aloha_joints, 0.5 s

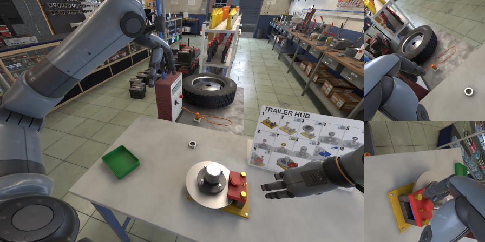R joints 65 85 -71 113 -63 54 82, 476 -147 1064, 47 3 -88, -48 85 -23, 96, tips 17 -13 122, 29 106 123, 6 107 125, -13 40 67. L joints 50 81 -9 120 81 -97 45, 529 297 1316, 0 0 -100, -100 0 0, 96, tips 17 13 122, 29 -106 123, 6 -107 125, -18 -107 121. Torso joints 728. Head 25 37. Camera 129 37 1496, 72 34 -61, 43 -90 0
[0.868, 1.420, -0.164, 2.089, 1.409, -1.702, 0.777, 1.00, 0.017, 0.013, 0.122, 0.029, -0.106, 0.123, 0.006, -0.107, 0.125, -0.018, -0.107, 0.121, 1.128, 1.484, -1.232, 1.975, -1.101, 0.942, 1.423, 1.00, 0.017, -0.013, 0.122, 0.029, 0.106, 0.123, 0.006, 0.107, 0.125, -0.013, 0.040, 0.067, 0.728, 0.442, 0.654]

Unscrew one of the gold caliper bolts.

[0.868, 1.420, -0.165, 2.089, 1.410, -1.702, 0.777, 1.00, 0.017, 0.013, 0.122, 0.029, -0.106, 0.123, 0.006, -0.107, 0.125, -0.018, -0.107, 0.121, 1.077, 1.500, -1.295, 1.979, -1.042, 0.846, 1.879, 1.00, 0.017, -0.013, 0.122, 0.029, 0.106, 0.124, 0.006, 0.107, 0.125, -0.013, 0.040, 0.067, 0.728, 0.442, 0.654]
